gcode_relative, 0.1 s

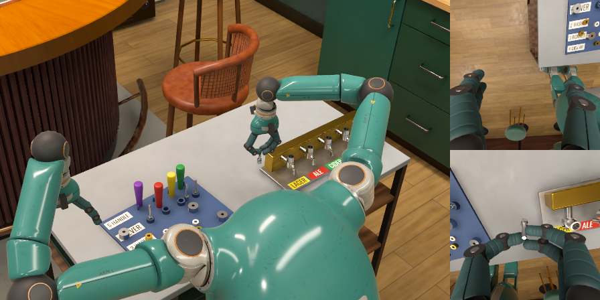R 489 -251 133, 1 1 -100, -3 -100 -1, 0, tips 0 -10 130, 12 8 131, -12 4 129. L 276 421 307, -1 -1 -100, 0 -100 1, 126, tips 0 75 145, 12 -74 147, -12 -74 147. Base. Camera -745 634 1335, 67 -41 -62, -50 -87 4

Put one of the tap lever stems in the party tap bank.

T1 G91 G1 X0.3 Y-23.8 Z3.5 A-0.3 B0.1 C-2.0 S0.5
